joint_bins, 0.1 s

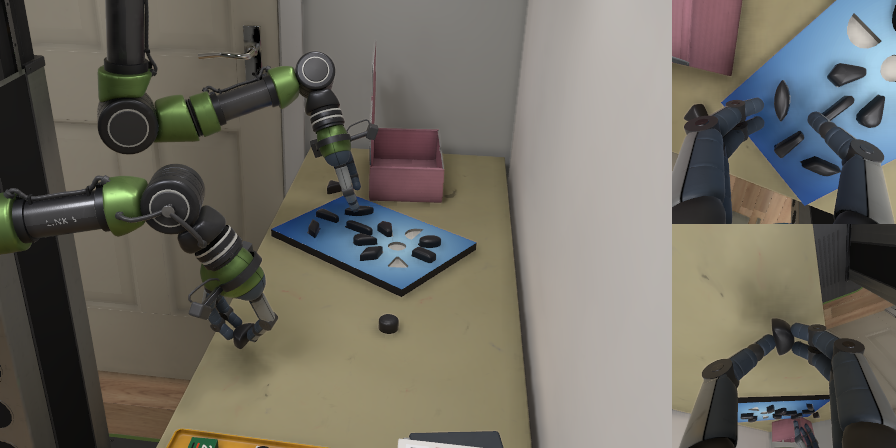R joints -13 -31 129 -6 -61 -145, 322 -137 852, -2 27 -96, -96 25 9, 16, tips 0 -17 145, 12 16 147, -12 15 146. L joints 25 -14 119 35 -95 78, 416 318 863, 26 20 -95, 23 -96 -14, 48, tips 0 36 146, 12 -30 146, -12 -29 147. Torso joints 664. Base. Camera 599 -1012 1487, -14 88 -46, 99 16 0

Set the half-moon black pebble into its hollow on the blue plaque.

114 137 125 118 121 144 2 128 128 128 128 128 128 128 128 128 128 125 131 121 118 104 90 128 128 128 128 128 128 128 128 128 128 128 128 128
